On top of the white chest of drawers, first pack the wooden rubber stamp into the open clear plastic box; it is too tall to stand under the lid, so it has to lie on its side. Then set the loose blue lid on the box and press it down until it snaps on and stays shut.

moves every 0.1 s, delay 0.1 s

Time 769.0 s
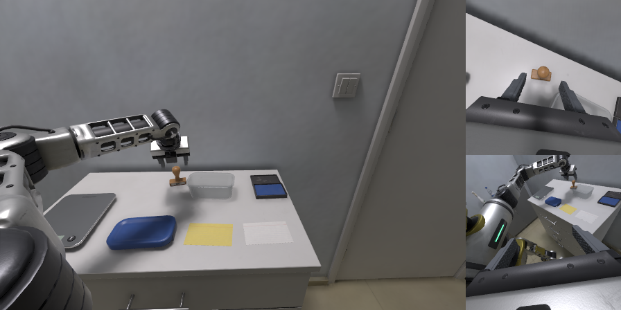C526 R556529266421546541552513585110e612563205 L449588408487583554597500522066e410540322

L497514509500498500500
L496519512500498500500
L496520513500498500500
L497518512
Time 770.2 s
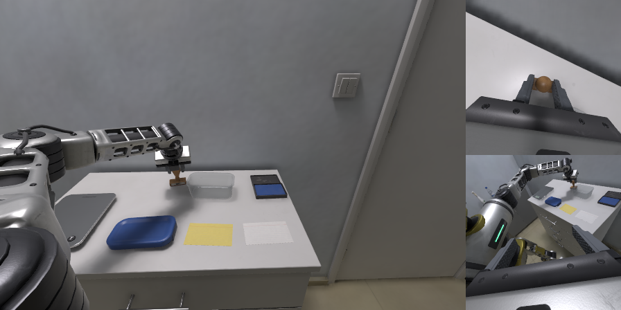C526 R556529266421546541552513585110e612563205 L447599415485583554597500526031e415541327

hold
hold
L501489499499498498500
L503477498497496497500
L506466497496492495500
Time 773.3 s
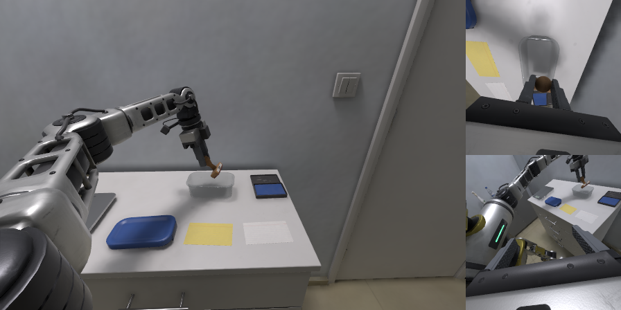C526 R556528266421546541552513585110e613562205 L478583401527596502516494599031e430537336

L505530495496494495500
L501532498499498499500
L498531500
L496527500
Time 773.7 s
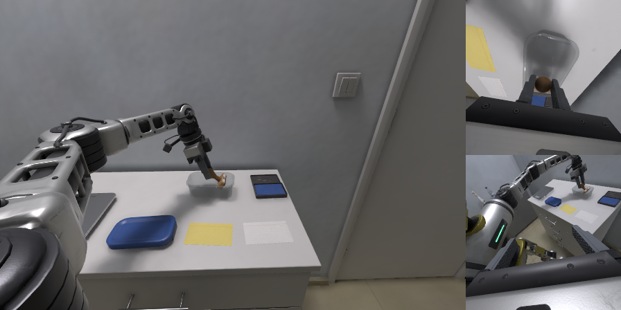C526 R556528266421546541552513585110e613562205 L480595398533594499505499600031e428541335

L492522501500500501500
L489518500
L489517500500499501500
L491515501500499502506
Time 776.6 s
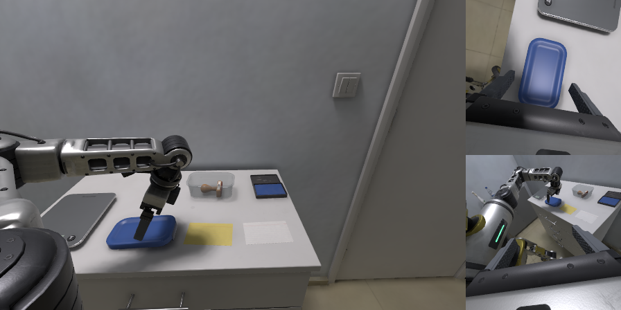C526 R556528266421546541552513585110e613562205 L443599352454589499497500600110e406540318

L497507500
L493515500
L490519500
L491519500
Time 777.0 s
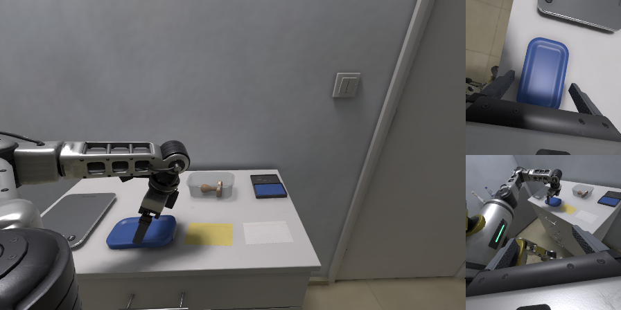C526 R556528266421546541552513585110e613562205 L441603352454589499497500600110e405540318

L492517499500500499500
L493514499
L496508500
hold
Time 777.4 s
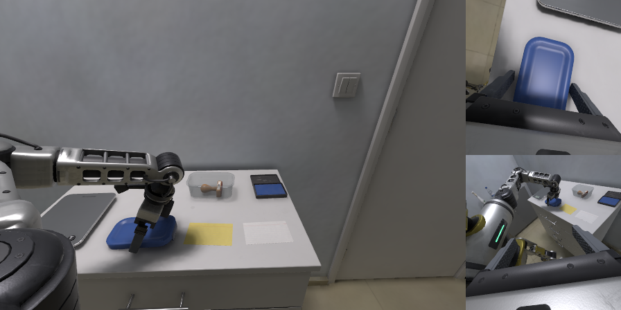C526 R556528266421546541552513585110e613562205 L438610351455589498497500600110e404540316

hold
L500499500500500500480
hold
L500500500
hold
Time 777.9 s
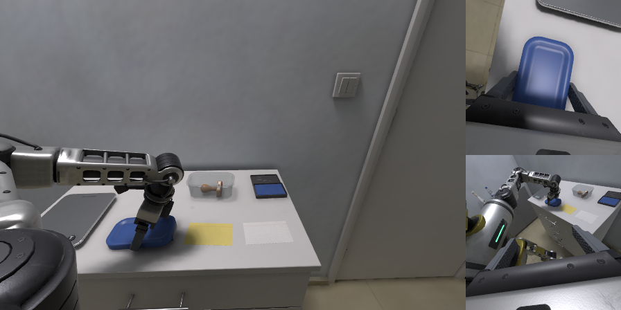C526 R556528266421546541552513585110e613562205 L438610352455589499497500600097e404540316

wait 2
L503490503500500500490
L506478508501501501500
L511466514
L515460520502500502500
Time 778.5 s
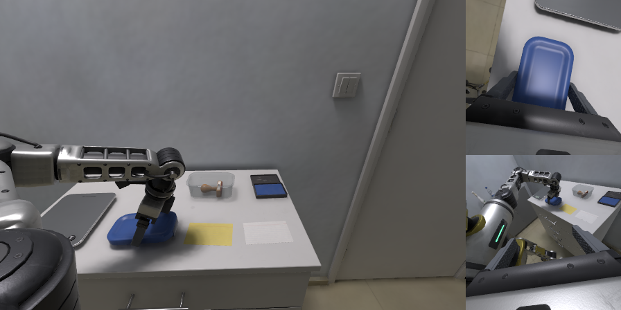C526 R556528266421546541552513585110e613562205 L440604354455589500498499600097e405540318

L521464528503501502500
L527473534503501503500
L530482539503501503500
L532489541504501503500
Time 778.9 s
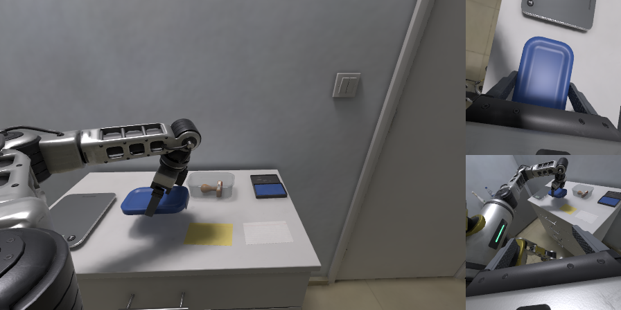C526 R556528266421546541552513585110e613562205 L448591365452588503498496600097e413541325

L532495542505502503500
L533498542505502503500e544500523
L533499543505502503500e547498520
L533499543505502503500
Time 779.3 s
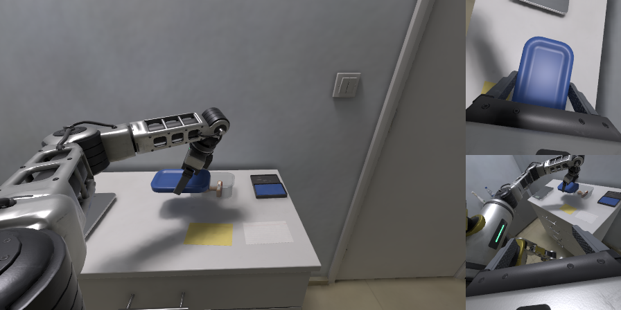C526 R556528266421546541552513585110e613562205 L462588383449585508500491600097e432542337

L533499543504502503500
L531500542504502503500
L526500535504502502500
L520499528504502502500
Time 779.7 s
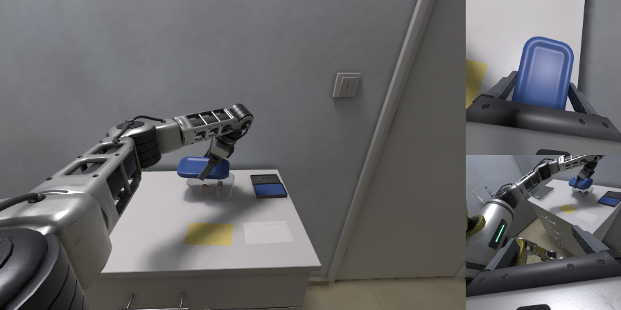C526 R556528266421546541552513585110e613562205 L476587401445582513503486599097e456542342

L513499519
L507500510502501501500
L503501505
L501500503501500500500
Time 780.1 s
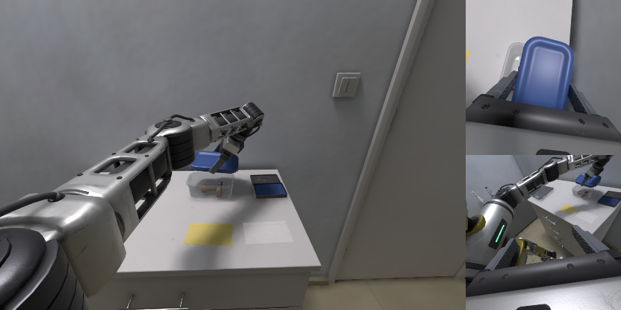C526 R556528266421546541552513585110e612562205 L483587409444581517505483598097e471541342

hold
L500500501
hold
hold
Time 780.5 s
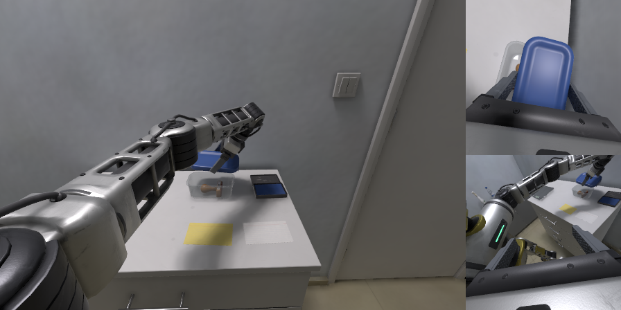C526 R556528266421546541552513585110e613562205 L483587410444581517505482598097e472541342

L499501490
L497502479
L495503470
L495505468
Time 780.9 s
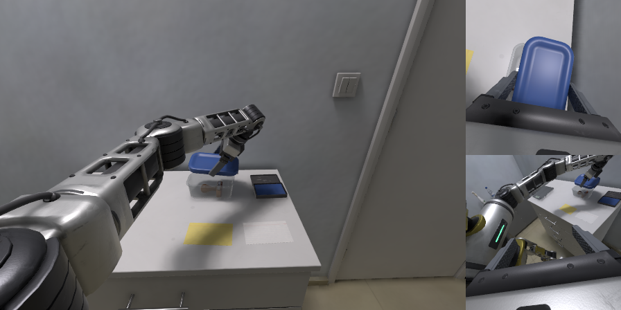C526 R556528266421546541552513585110e613562205 L482587402444581518505481598097e461542343

L497510478
L499514491
L501515498
L499512500
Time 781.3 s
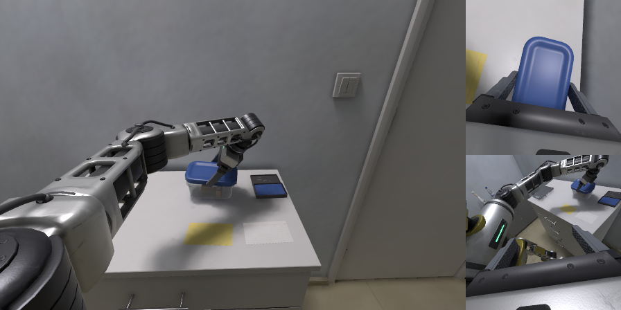C526 R556528266421546541552513585110e613562205 L481592396444581517505482598097e456544342

L494506500
L490502500500500499500
L492503500500500495500
L496505501500500492500
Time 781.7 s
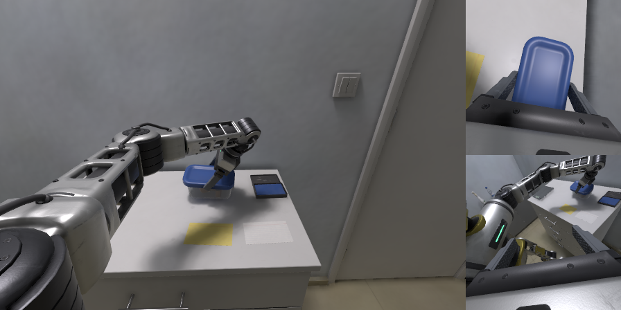C526 R556528266421546541552513585110e613562205 L479595396445582517504482598097e453545342

L498504506499500494500
L499502511498500498500
L501502510494500500500
L501504506490500501500
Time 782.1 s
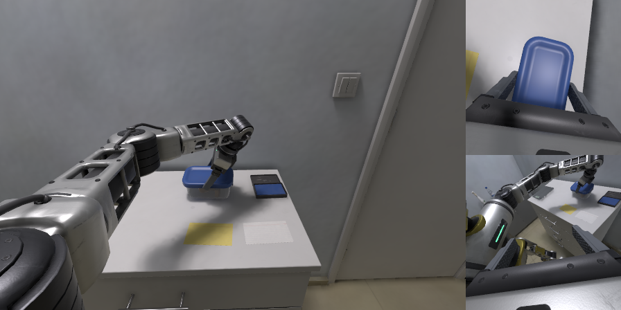C526 R556528266421546541552513585110e613562205 L478596399451586515503484599097e452545342

L500506503489500501500
L500507502491500500500
L500508501495500500500
L500510500
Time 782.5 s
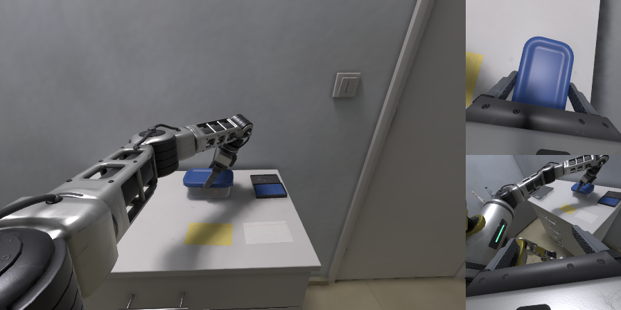C526 R556528266421546541552513585110e613562205 L478598401450586501503500600097e462546343

L500513500
L500517501
L500518501
hold
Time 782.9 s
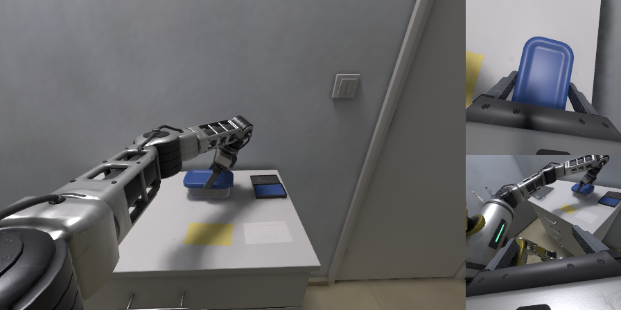C526 R556528266421546541552513585110e612563206 L478599402449586502503499600097e463547344

hold
L500509500
L500502500499500500513
L499501500500500500500
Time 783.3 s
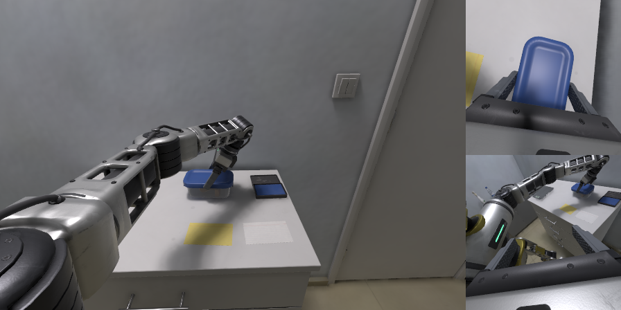C526 R556528266421546541552513585110e613563205 L478599401449586502503500600098e463546343

L499499499
hold
L501498500
L502489501
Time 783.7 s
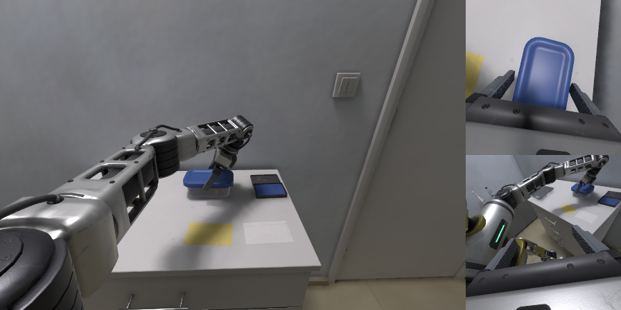C526 R556528266421546541552513585110e613562205 L478599400449586502503499600110e462546343

L503477498
L501467488
L498462477e473482500
Re500500500 L494465467e465474497
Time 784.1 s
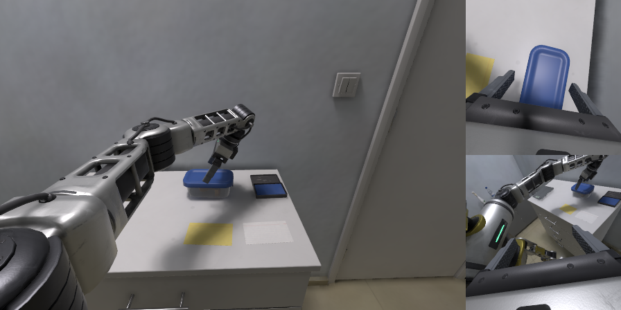C526 R556528266421546541551513585110e612563205 L478586395449586502503499600110e456541342

L491472462e463469493
L491482466e472473493
L493489475e483482495
L496495487e491492497
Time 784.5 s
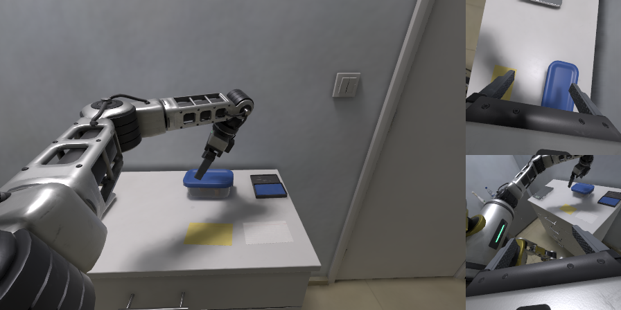C526 R556528266421546541552513585110e613562205 L475577382449586503503499600110e443530340

Le498497499
hold
hold
hold
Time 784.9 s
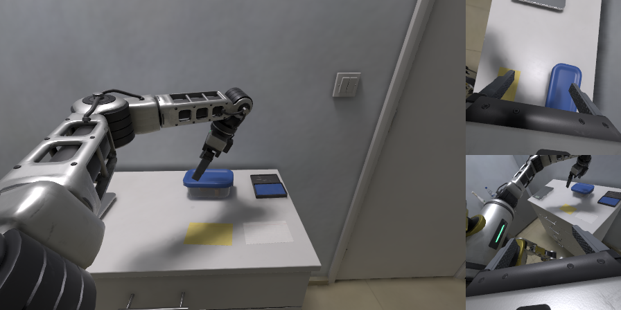C526 R556528266421546541552513585110e613562205 L475576381449586502503499600110e443529340

hold
hold
hold
hold
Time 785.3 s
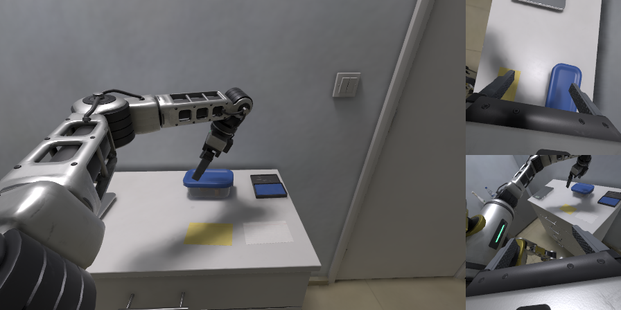C526 R556528266421546541552513585110e613562205 L475576381449586502503499600110e443529340

hold
hold
hold
hold
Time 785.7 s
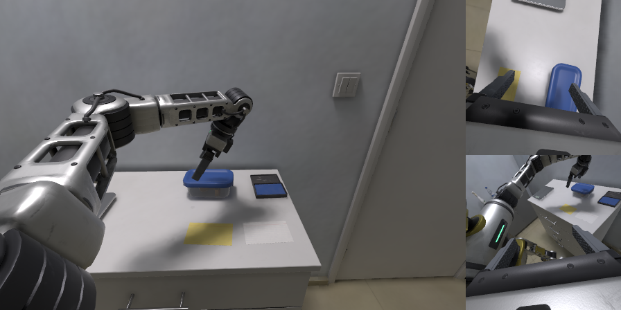C526 R556528266421546541552513585110e613562205 L475576381449586502503499600110e443529340

done
